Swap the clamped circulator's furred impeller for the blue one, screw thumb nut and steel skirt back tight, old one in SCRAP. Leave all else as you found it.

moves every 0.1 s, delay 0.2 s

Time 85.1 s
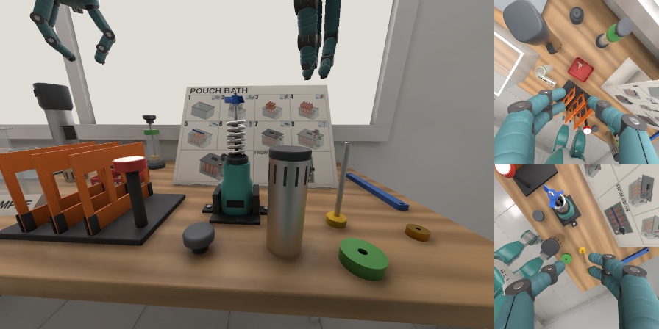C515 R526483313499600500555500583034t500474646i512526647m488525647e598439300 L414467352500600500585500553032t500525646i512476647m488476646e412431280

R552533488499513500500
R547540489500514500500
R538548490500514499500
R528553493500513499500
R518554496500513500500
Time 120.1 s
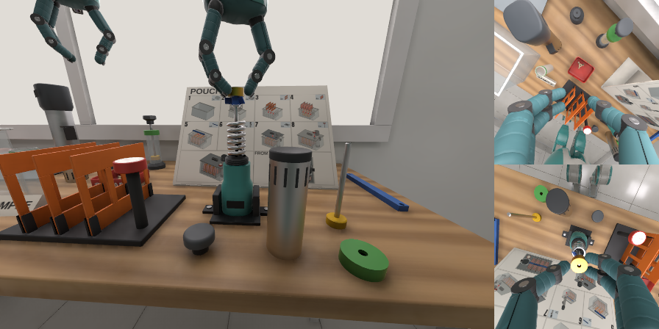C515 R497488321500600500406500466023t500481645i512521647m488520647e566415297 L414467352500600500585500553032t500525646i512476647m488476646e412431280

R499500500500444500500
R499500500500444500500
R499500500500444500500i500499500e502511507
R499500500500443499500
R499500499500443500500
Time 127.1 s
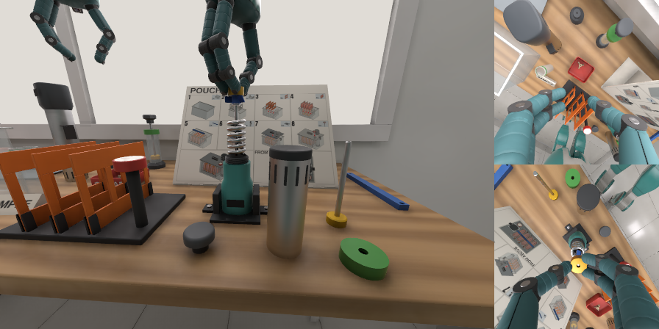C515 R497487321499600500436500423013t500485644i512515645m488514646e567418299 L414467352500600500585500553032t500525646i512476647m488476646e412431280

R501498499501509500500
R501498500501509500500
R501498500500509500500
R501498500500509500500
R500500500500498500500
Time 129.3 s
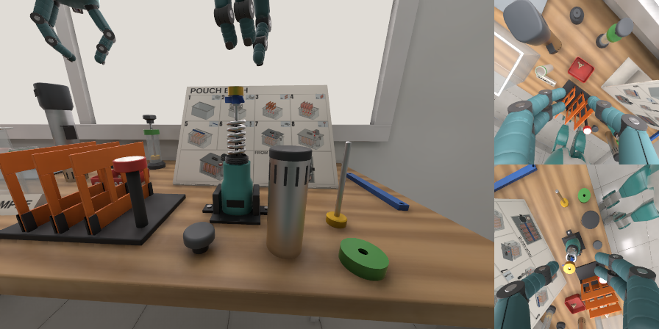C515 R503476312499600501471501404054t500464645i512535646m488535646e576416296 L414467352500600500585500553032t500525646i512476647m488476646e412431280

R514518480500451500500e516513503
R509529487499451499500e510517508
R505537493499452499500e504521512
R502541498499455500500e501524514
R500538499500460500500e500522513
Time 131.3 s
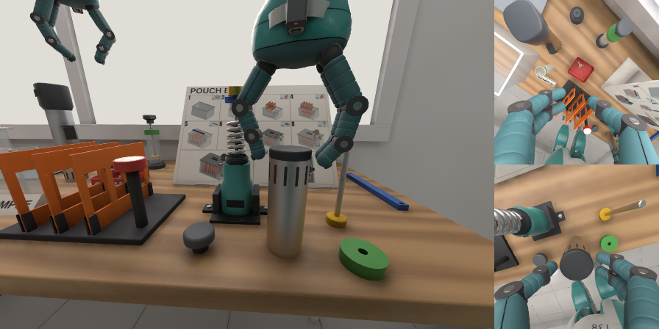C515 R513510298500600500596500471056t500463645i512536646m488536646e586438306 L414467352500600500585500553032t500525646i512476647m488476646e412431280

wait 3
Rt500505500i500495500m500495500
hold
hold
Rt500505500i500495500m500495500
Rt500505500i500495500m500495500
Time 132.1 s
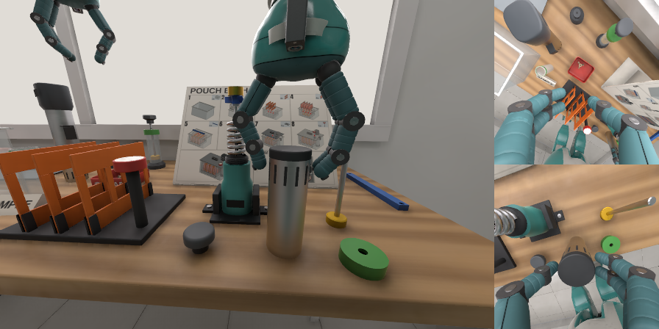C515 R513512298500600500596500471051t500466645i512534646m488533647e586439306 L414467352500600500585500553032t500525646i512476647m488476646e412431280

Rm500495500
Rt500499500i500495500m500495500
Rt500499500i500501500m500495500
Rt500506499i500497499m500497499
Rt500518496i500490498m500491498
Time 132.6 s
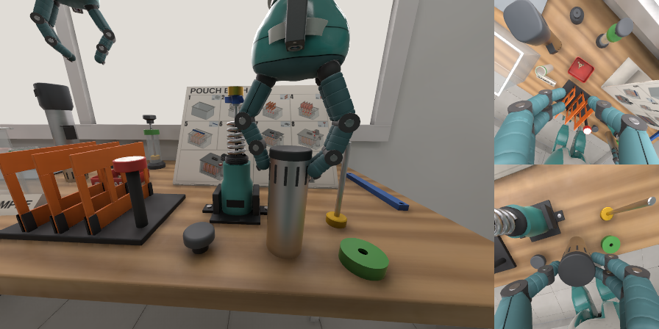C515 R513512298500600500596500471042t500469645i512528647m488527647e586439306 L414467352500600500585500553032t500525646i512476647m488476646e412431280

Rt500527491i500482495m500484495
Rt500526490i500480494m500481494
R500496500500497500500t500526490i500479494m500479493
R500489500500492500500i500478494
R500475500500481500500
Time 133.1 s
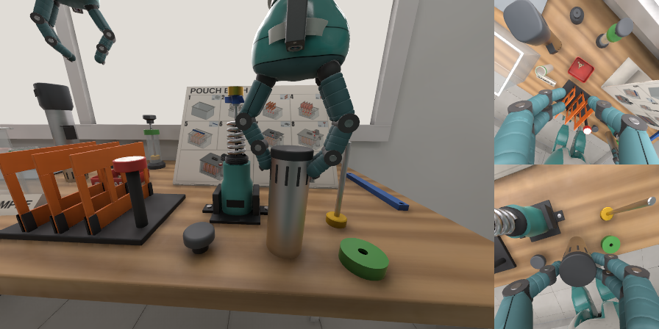C515 R513512298500600500596500471038t500473645i512528646m488527647e586439306 L414467352500600500585500553032t500525646i512476647m488476646e412431280

R500461500500466500500
R500450500500456500500e503484491
R500444500500450500500e501483491
R499442500500448500500e499485493
R499444501500447500500e495489496
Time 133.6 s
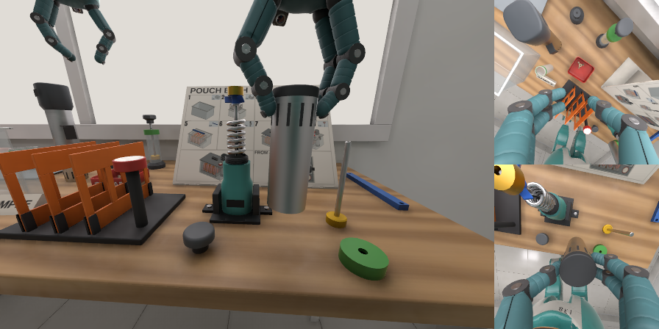C515 R513493298500600500597500525037t500473645i512528646m488526646e587434303 L414467352500600500585500553032t500525646i512476647m488476646e412431280

R498448504500447499500e489492500
R496453509500447499500e486495503
R493459514500446500500e482497505
R491467520499446500500e478501508
R488474526500447499500e474504510
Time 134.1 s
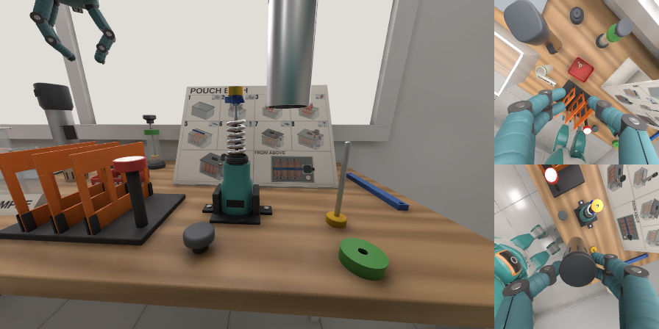C515 R512465301500600500533500594037t500473645i512528646m488526646e584429302 L414467352500600500585500553032t500525646i512476647m488476646e412431280

R486482530500449500500e473505510
R484489534500450500500e475503507
R483494538501452500500e475499504
R484499535501459500500e478496501
R488501526501471500500e485495499
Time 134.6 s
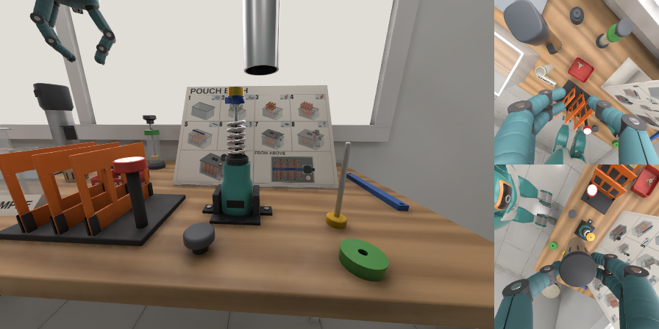C515 R505454316500600499442501581037t500473645i512528646m488526646e571430306 L414467352500600500585500553032t500525646i512476647m488476646e412431280

R493501515501482500500e491494498
R497500506e497496498
hold
hold
hold
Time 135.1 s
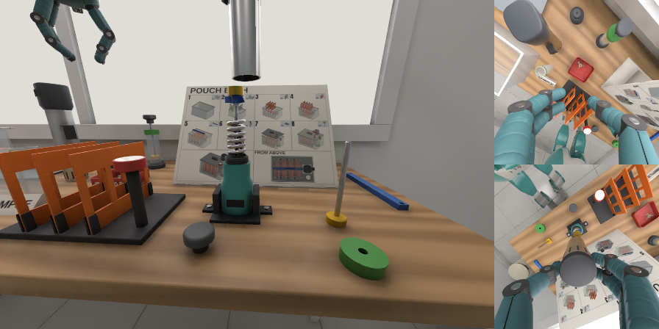C515 R500454326500600500416500554037t500473645i512528646m488526646e564428306 L414467352500600500585500553032t500525646i512476647m488476646e412431280

hold
R495503494e500496498
R491507489e500493496
R490517487e502498499
R492529490e504508504
R496539495
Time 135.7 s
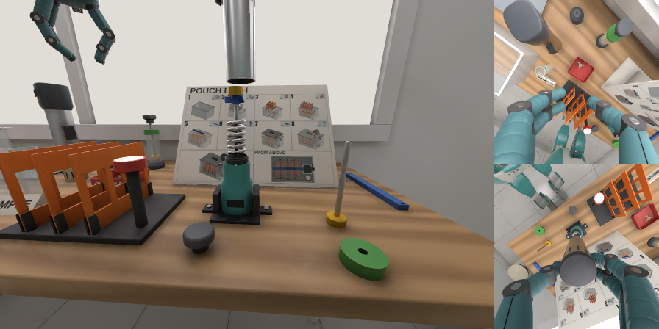C515 R498456323500600500416500554037t500473645i512528646m488526646e564427305 L414467352500600500585500553032t500525646i512476647m488476646e412431280

R499543499
R500539500
R500534499
R500527500
R500520500
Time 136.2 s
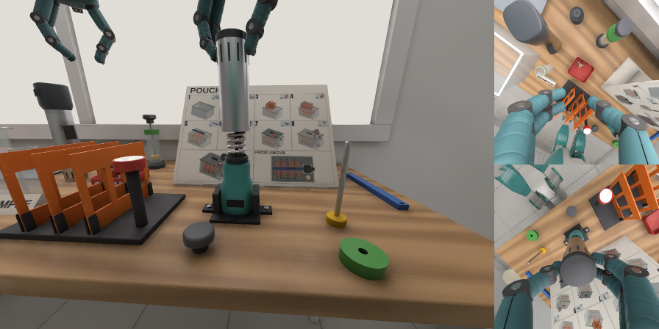C515 R496477321500600500416500554037t500473645i512528646m488526646e567434309 L414467352500600500585500553032t500525646i512476647m488476646e412431280

R500511500
hold
hold
hold
R500500500
R500502500
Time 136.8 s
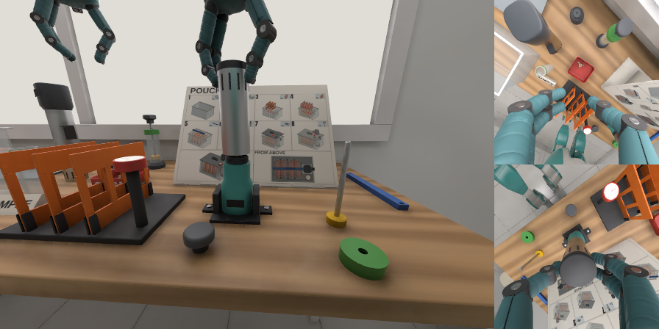C515 R496484321500600500416500554037t500473645i512528646m488526646e568439311 L414467352500600500585500553032t500525646i512476647m488476646e412431280

R500504500e502498499
R500505500
R500505500
R501506500
R501505500
R500504500
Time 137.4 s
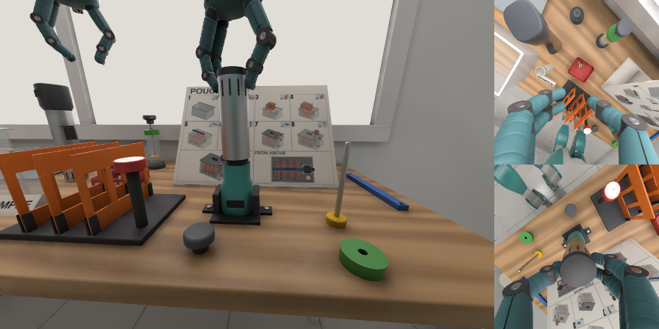C515 R496486321500600500416500554037t500473645i512528646m488526646e569439311 L414467352500600500585500553032t500525646i512476647m488476646e412431280

R500499500500500500500
R499499500
hold
hold
hold
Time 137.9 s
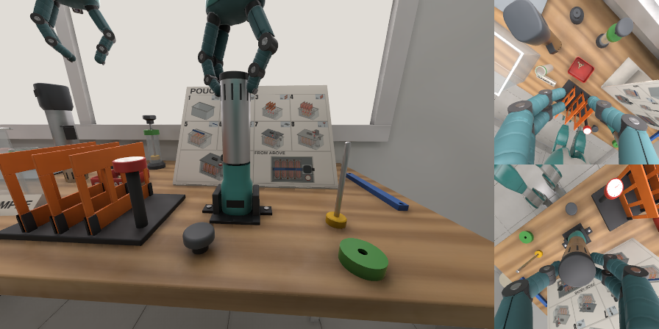C515 R497487321500600500416500554037t500472645i512527646m488525646e569440311 L414467352500600500585500553032t500525646i512476647m488476646e412431280

hold
R499500500500509500500
R501500500500521500500
R501500500500536500500
R501501500500549500500
R501500500500555500500e503489495
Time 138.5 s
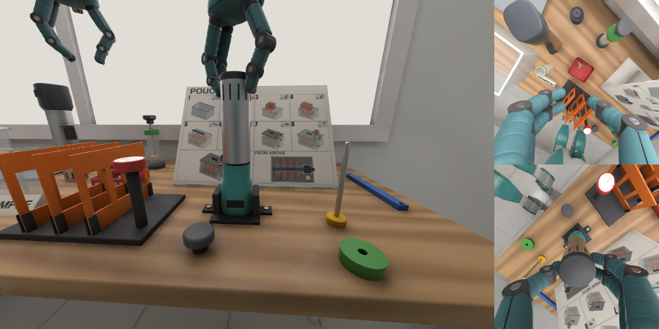C515 R497487321500600500429500571037t500472645i512527646m488526646e570439310 L414467352500600500585500553032t500525646i512476647m488476646e412431280

R501500500500556500500
R501500500500556500500
R502500500500555500500e501489495
R502500499500555500500
R502500499500556500500
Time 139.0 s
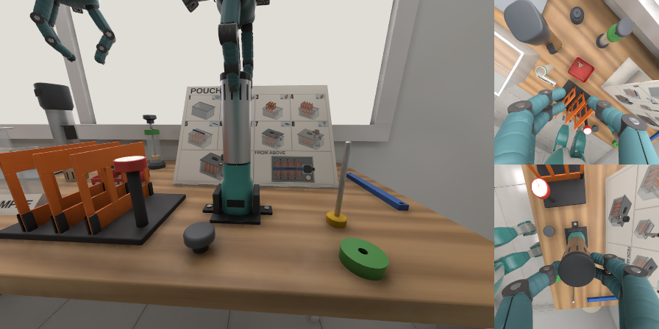C515 R497487321500600500521500598037t500472645i512527646m488525646e570435309 L414467352500600500585500553032t500525646i512476647m488476646e412431280

R502500500500556500500e499488494
R502500499500556500500
R502500499500556500500
R502500499499556500500e498488494
R501500499499556500500
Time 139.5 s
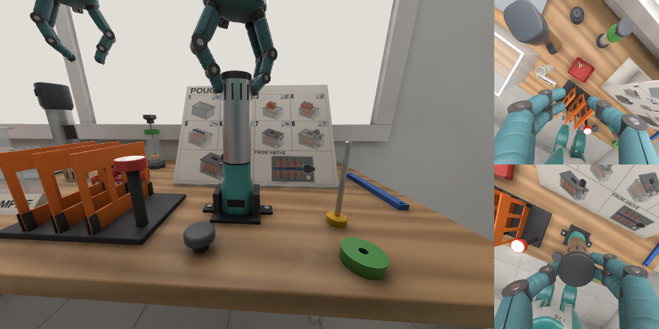C515 R497487320499600501595500532037t500471645i512527646m488525646e570428306 L414467352500600500585500553032t500525646i512476647m488476646e412431280

R501500499500556500500i500481493m500482494
R501500499500555500500e497487492
R501500499500555500500
R501500499500556500500
R501500499500556500500
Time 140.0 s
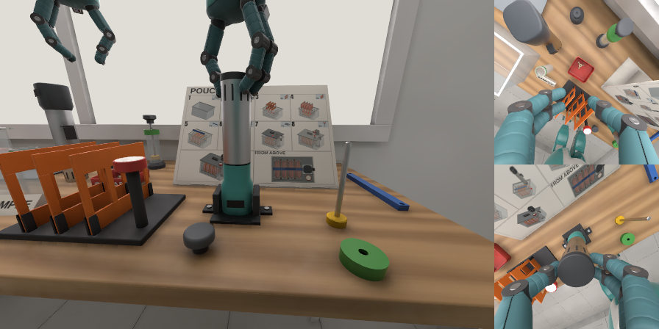C515 R496488320499600500577501436037t500471645i512526646m488525646e569422302 L414467352500600500585500553032t500525646i512476647m488476646e412431280

R501500499500555500500e494486491
R501500500500555500500
R501500500500556500500
R501500500500556500500e497495496
R501500500500556500500e500501501
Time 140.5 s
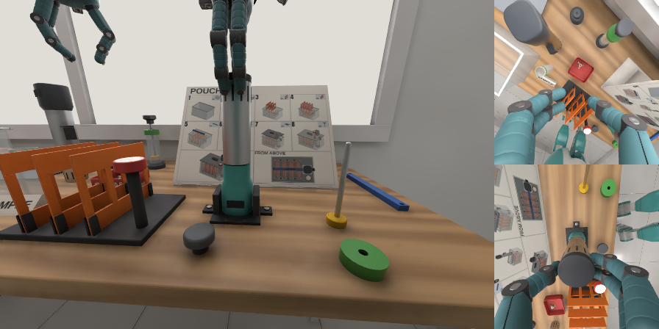C515 R496488321500600500485500401037t500471645i512527646m488525646e566416298 L414467352500600500585500553032t500525646i512476647m488476646e412431280

R501500500500556500500
R501500500500555500500
R501500500500552500500
R501499500500533500500
R501499499500512500500
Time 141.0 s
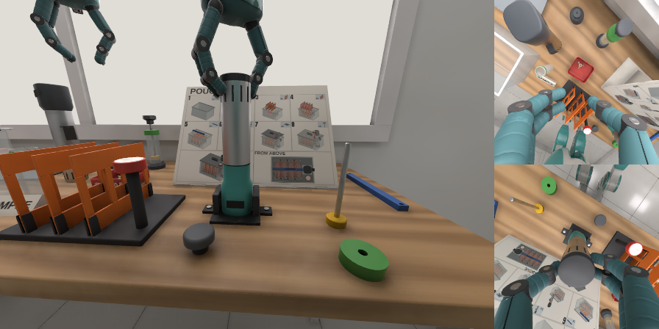C515 R496488321500600500408500461037t500471645i512527646m488525646e564414296 L414467352500600500585500553032t500525646i512476647m488476646e412431280

hold
hold
R501499499500499500500t500520494i500485496m500486496
R502499499500497500500t500507498i500495499m500495499
R501499499500495500500t500499500i500501500m500501500
R501499499500492500500t500498500i500502500m500502500
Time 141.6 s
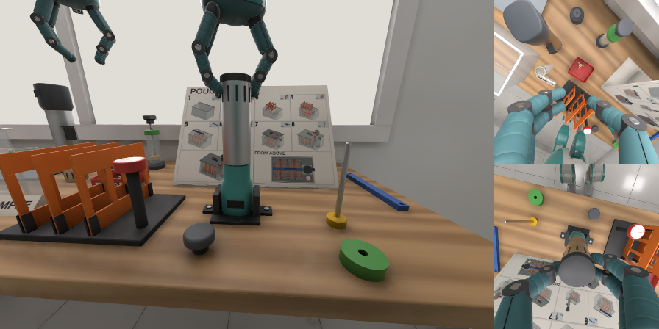C515 R496488321500600500402500480038t500472645i512527646m488525646e564412295 L414467352500600500585500553032t500525646i512476647m488476646e412431280

R501499499500486500500t500496500i500502500m500502500
R501499499500477499500t500496500i500503500m500503500
R500500499500462499500t500495500i500505500m500506500
R499500500500449500500m500507500
R499500500499442500500i500503500m500505500
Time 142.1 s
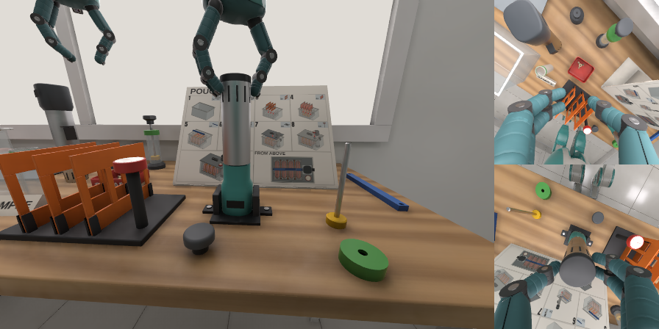C515 R497488321500600500409500459045t500468645i512531646m488530647e565413296 L414467352500600500585500553032t500525646i512476647m488476646e412431280

R500500499500441500500m500502500e504513509
R500500499500441500500
R500500499500441500500m500499500
R500501499500441500500e502511507
R500501499500441499500
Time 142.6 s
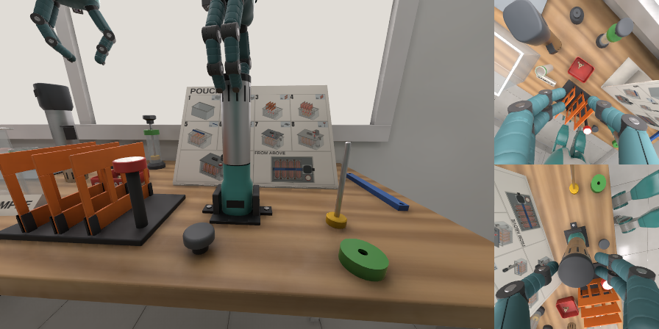C515 R497488320500600500487500401053t500464645i512534646m488535647e568420301 L414467352500600500585500553032t500525646i512476647m488476646e412431280

R500500499500441499500
R500500499500441500500
R501500500500441500500e503511506
R501500500499441500500
R500500500499441500500
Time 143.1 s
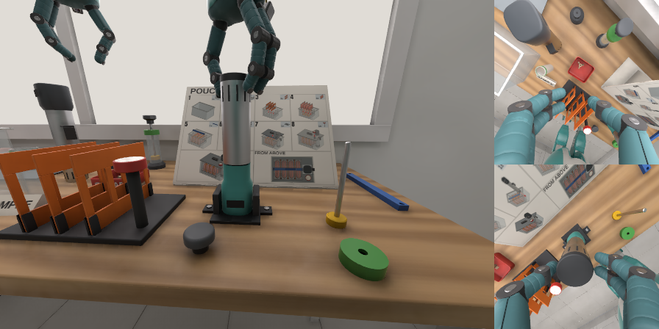C515 R497488320500600500582500443053t500464645i512534646m488535647e569427305 L414467352500600500585500553032t500525646i512476647m488476646e412431280

R500501500500441500500e501511505
R501500500500441500500
R501500500500441499500
R500500501500441500500e500509504
R500500501500441500500
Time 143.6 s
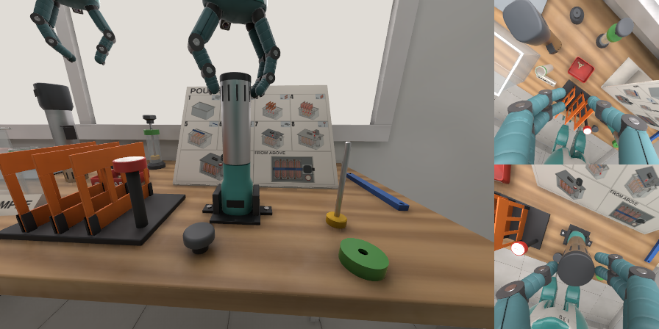C515 R497488320500600500588500547053t500464645i512534646m488535647e570433308 L414467352500600500585500553032t500525646i512476647m488476646e412431280

R500500500500441500500
R500501500500440500500
R500500500500440500500e499510504
R500500501500445500500
R500500501500465500500
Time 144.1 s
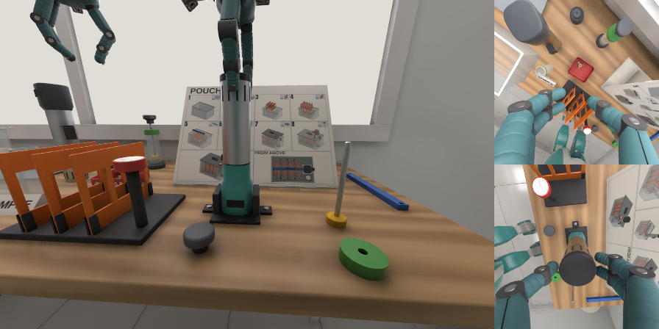C515 R497488320500600500499500600053t500464645i512534646m488535647e570439310 L414467352500600500585500553032t500525646i512476647m488476646e412431280

hold
hold
hold
R500500499500501499500t500505500i500496500m500495500
hold
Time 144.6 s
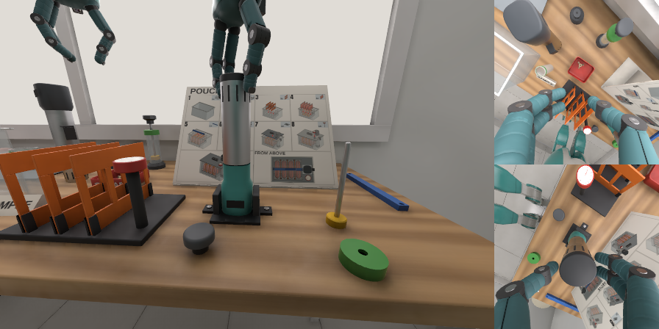C515 R497488321500600500448500586053t500464645i512534646m488535647e570442311 L414467352500600500585500553032t500525646i512476647m488476646e412431280

R500499500500501500500i500496500m500495500
R500499500500503500500t500505500i500496500m500495500
R500500500500505500500t500505500i500499500m500495500
R500500500500507500500i500501500m500499500
R500500500500513500500t500501500i500499500m500499500
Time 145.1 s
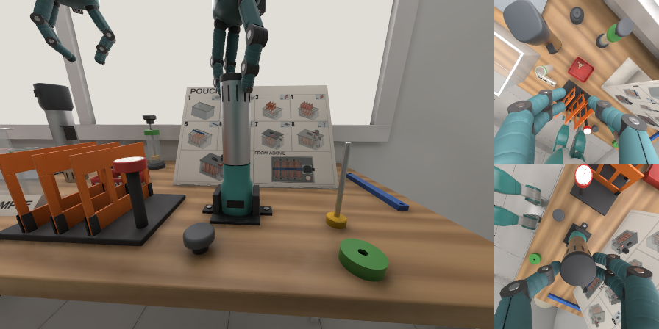C515 R497488321500600500451500587043t500470645i512531646m488530647e570442311 L414467352500600500585500553032t500525646i512476647m488476646e412431280

R501500500500522500500t500511497i500490499m500490498e501495498
R500500500500537500500t500523492i500481495m500481494
R500500499500551500500t500531487i500475493m500475492e501490496
R500500499500557500500m500478492
R500500499500558500500t500531487i500475493m500477493
